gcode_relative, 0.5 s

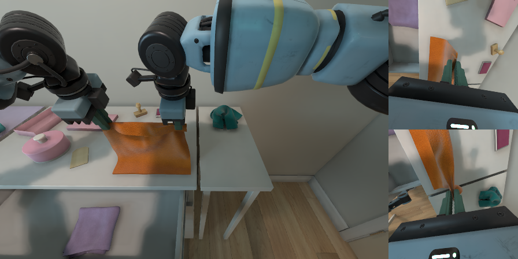R 524 43 992, 26 1 -96, 96 -2 26, 7. L 524 244 994, 26 1 -97, 97 0 26, 8. Base. Head 0 42. Camera 220 0 1244, 74 0 -67, 0 -100 0

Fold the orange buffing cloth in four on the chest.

T1 G91 G1 X39.0 Y-0.2 Z-30.9 A-0.1 B-3.8 C-0.1 S7.5
T2 G91 G1 X38.0 Y0.0 Z-30.7 A0.0 B-3.5 C0.0 S7.9
